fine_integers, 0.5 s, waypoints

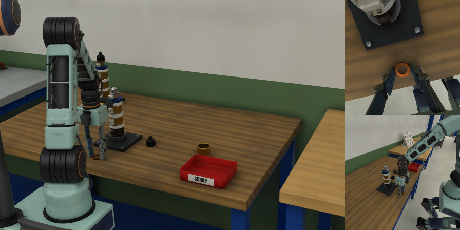R 406 166 22, 0 0 -100, -3 -100 0, 43. Base. Camera -905 -821 818, 82 42 -38, 44 -90 -4
40575,16574,2185,-31408,403,19,4346,0,0,0

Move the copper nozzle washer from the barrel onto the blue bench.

40689,16503,5992,-31403,392,36,5706,-3,5,2
